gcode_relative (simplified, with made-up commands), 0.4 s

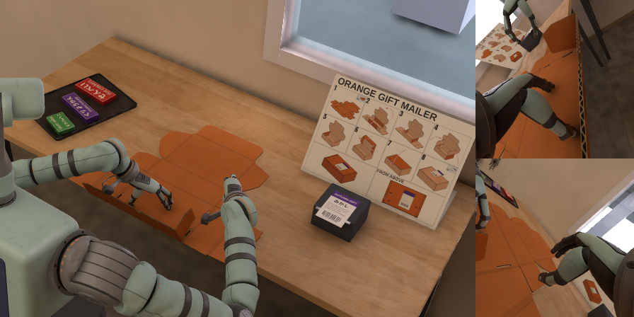R 591 -175 96, 39 30 -87, 73 48 49, 44, tips 13 11 104, 18 67 105, 4 68 105. L 506 19 13, 2 -2 -100, -58 81 -3, 81, tips 13 9 102, 18 -89 104, 3 -90 105. Base. Camera -512 -821 1323, 66 38 -65, 54 -84 6

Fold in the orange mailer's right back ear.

T1 G91 G1 X41.8 Y-19.3 Z-17.8 A3.1 B-6.2 C11.8 S44.0
T2 G91 G1 X0.4 Y0.2 Z0.1 A0.4 B-2.7 C0.1 S71.0
